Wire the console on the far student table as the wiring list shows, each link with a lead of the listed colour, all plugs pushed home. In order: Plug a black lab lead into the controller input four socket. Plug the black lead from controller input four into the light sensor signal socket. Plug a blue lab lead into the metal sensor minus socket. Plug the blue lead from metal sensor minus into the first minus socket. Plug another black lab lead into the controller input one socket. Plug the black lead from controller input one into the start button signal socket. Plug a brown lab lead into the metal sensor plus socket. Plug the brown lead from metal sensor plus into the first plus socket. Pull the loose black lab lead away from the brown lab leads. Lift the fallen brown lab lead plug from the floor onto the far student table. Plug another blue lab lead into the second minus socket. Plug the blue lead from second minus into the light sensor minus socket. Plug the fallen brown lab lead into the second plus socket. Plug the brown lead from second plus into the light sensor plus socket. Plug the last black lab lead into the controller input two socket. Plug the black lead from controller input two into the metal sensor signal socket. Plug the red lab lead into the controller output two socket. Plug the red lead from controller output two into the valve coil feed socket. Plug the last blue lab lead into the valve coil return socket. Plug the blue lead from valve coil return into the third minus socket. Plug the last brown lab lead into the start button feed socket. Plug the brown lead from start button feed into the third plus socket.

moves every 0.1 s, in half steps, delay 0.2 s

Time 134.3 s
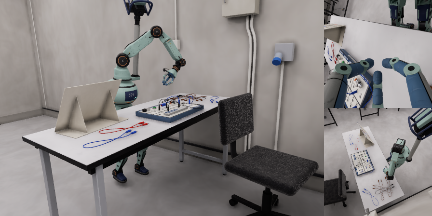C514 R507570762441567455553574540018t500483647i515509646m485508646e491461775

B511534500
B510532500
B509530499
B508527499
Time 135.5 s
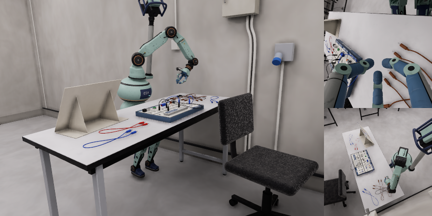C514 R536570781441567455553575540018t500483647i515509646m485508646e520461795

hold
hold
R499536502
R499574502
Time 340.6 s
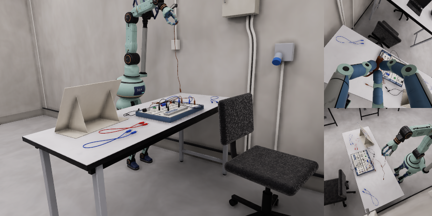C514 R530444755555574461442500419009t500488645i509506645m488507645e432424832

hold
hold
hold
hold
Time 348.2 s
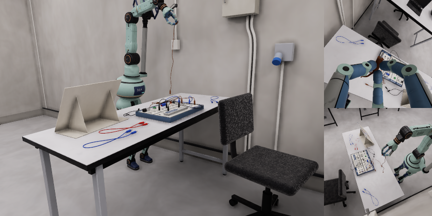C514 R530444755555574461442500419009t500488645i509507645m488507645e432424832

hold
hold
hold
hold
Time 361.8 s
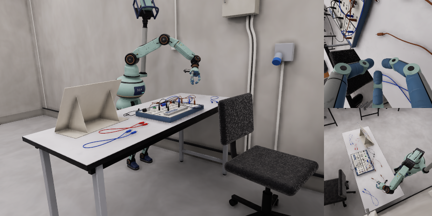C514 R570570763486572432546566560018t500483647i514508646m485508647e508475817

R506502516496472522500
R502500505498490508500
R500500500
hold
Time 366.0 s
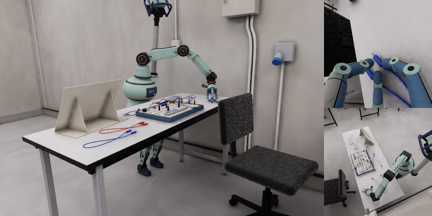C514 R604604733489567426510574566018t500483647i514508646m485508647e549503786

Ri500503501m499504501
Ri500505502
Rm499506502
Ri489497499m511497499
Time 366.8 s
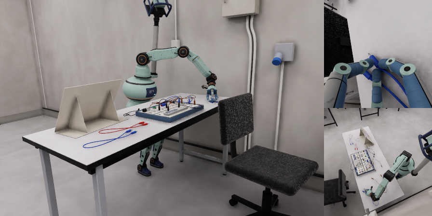C514 R604607733489567426510574566008t500482647i509502645m491502645e549505786

hold
Rm510501495
Ri491500496
hold
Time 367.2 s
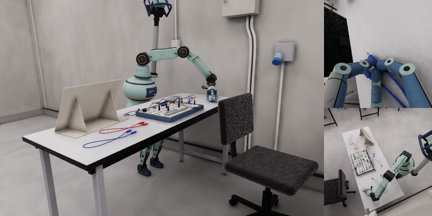C514 R604607732489567426510574566007t500483647i508501643m492500643e549505786

hold
hold
R500496500
R500492500
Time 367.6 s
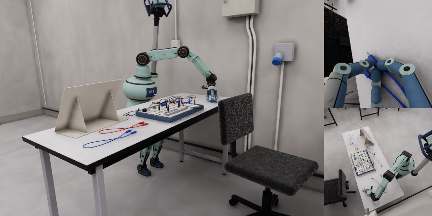C514 R604607732489567426510574566007t500483647i509502643m492500642e549505786

R500484500
R498470499502502501500
R495438493509508500500
R488406485516514499500
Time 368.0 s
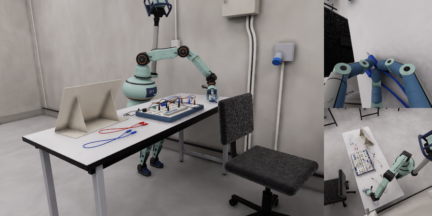C514 R604605732489567426510574566007t500483647i508502643m492501643e549503786

R483386477528522499500
R476382469539528498500
R459394454547530497500
R440410437550532495500
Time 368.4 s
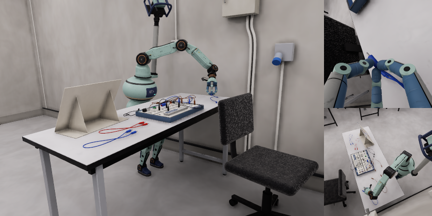C514 R602590731484573434515568572007t500483647i508502644m492501643e544488782

R426440421554534492500
R414470410557532491500
R409490407558530485500
R406496408555530477500
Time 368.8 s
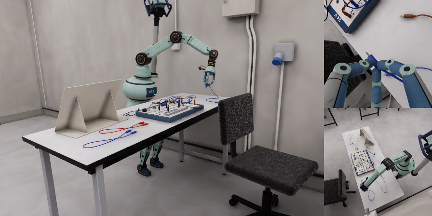C514 R589569719476593472538535586007t500483647i508502644m492501642e532473768

R406498408552528471500
R405500409548528464500
R409502411545526458500
R411504415538526454500
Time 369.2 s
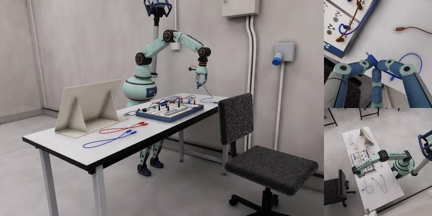C514 R569567700491598515558493581007t500483647i508502644m492501642e518473747

R411516419531528449500
R418530428526526450500
R440556446518518462500
R465578468509510478500
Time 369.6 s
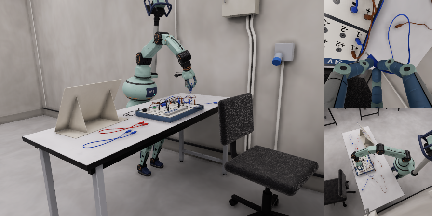C514 R551568683529587541562451561007t500483647i508502644m492501642e498479729

R486576488
R496558498501502498500
R500530500
hold
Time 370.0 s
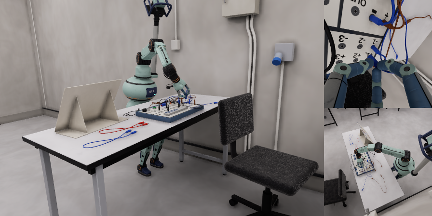C514 R543580675548576544556435551007t500483647i508502644m493501642e490492719

hold
R499500502
hold
R500502500
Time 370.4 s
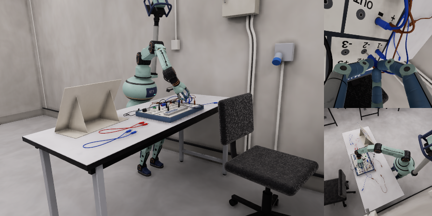C514 R543586675549575544556434551006t500483647i508502644m493501642e490495718

R499504497503500495500
R499506497505500487500
R498506495506500485500
R498506495506500485500
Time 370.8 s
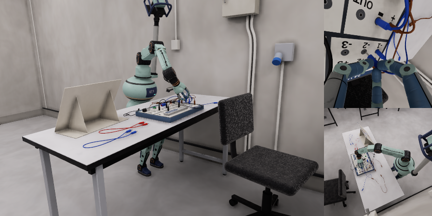C514 R543586675549574545555433550006t500483647i508502644m493501642e489496718

R499506497507500483500
R499506497506500485500
R499508497505500491500
R501506498
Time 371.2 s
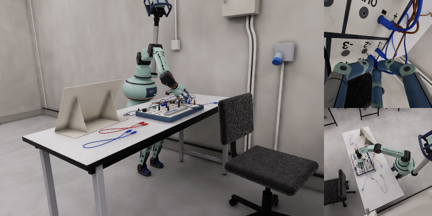C514 R543587674557567547548426548006t500483647i508502644m493501642e487501716

R500508500
R500506500
R500506500
R500506500
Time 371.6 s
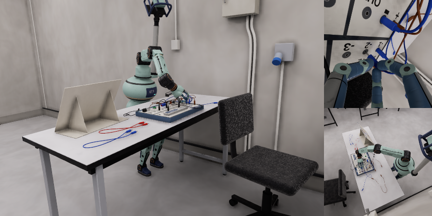C514 R542589674560563549543423546006t500483647i508502644m493501642e486505715

hold
hold
hold
R498506499
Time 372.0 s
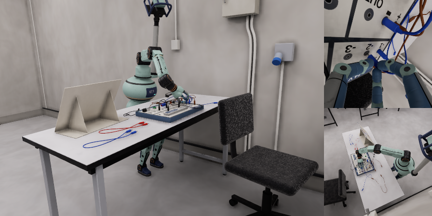C514 R542590674560563549543423546007t500483647i508503644m493502642e486506715

R498510499
R498510499495500504500
R498510499493500510500
R499506502490500511500
R499506502489502512500
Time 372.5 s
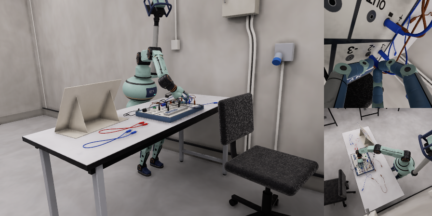C514 R542591673560564548544424547007t500483647i508504644m493503642e486506715

R500506500489502512500
R500508500490500511500
R500512500494500508500
R500516500
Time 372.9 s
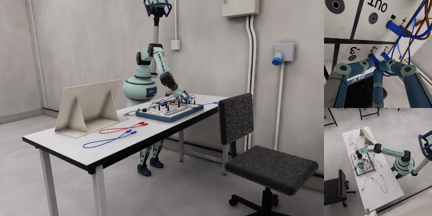C514 R542591673555572543550431552008t500483647i508505644m492505643e488499717

R500520500i491494494
R499524502m509494494
R499522502
R501522503i490494495m509494495
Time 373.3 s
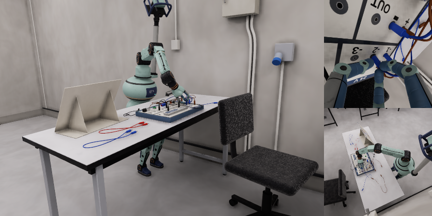C514 R542592673553575540552434554010t500483647i509507645m492506643e488499717

R501522503
hold
hold
hold
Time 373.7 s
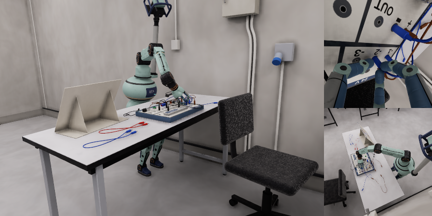C514 R541593673553575540552434554012t500483647i509509645m492509643e488500717

R503510504i507499502m492500505
R503500504i508499502m491500505
R505494503i509499503m489500505
R504490502i507500502
R500490500i501500501m499500500
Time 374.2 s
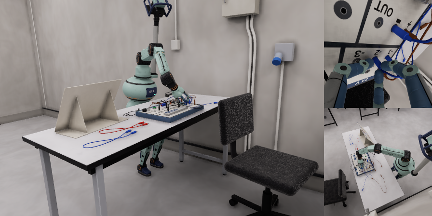C514 R541594673553575541553434554016t500483647i512509646m487508646e488499717

R498490499i498500500m503500499
R496486495i497500499
R492480494i498500499
R485472485
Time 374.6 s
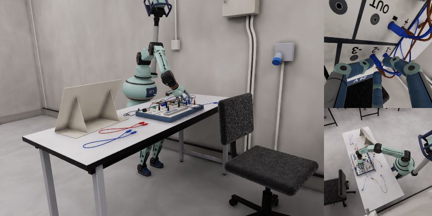C514 R542591673552575540553434554021t500482647i517509648m483509648e488497717

R481460481502502501500
R485444485506510501500
R496430495510522503500t500501499
R507436508520536506500
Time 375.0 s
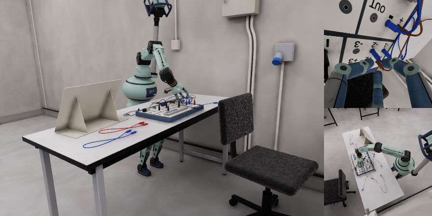C514 R539585670552575540553434553019t500483647i515508647m485509647e486495717

R514452516529548506500
R522470523535552507500t500499500
R529482531538552509500t500499501
R535492536538550509500
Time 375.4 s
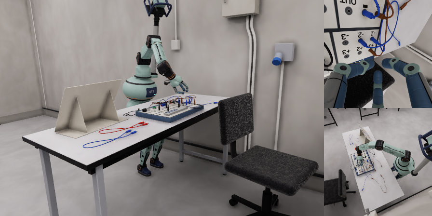C514 R540572671560571536566430528018t500484646i515508647m485509647e485483721

R535496536540548510500
R536500535541546508500
R536504535543546509500
R535504536542546511500
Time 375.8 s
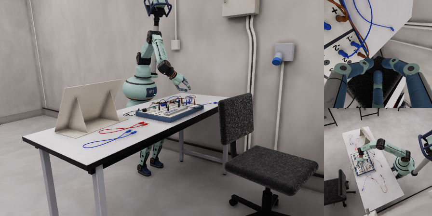C514 R547569678569566531572434481019t500482647i515508647m485509647e486475725

R535506536542546511500
R537506537545546510500
R537506537545544510500
R535506536544544512500
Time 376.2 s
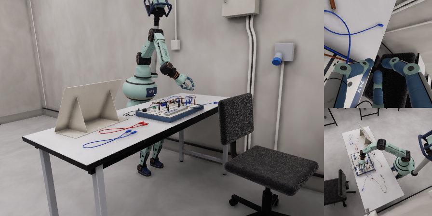C514 R555570686574561527562452438019t500483647i515508647m485509647e490471728

R535506536544544512500
R537506537545544510500
R539506538545544510500
R539506538544542512500
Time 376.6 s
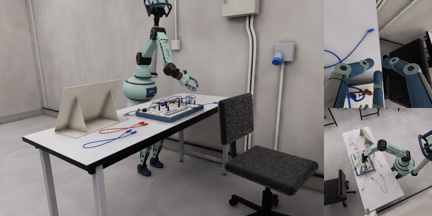C514 R563571694578559521538482409019t500483647i515508647m485509647e494468733

R539506538544542512500
R539506538545544510500
R539504538545544510500
R539506538545542510500
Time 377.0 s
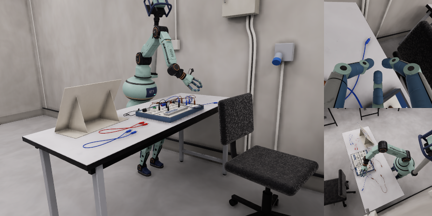C514 R572573702579559516507517402019t500483647i515508647m485509647e499466737

R539508538545542510500
R540510539545544508500
R541512538545544508500
R540518537545544510500
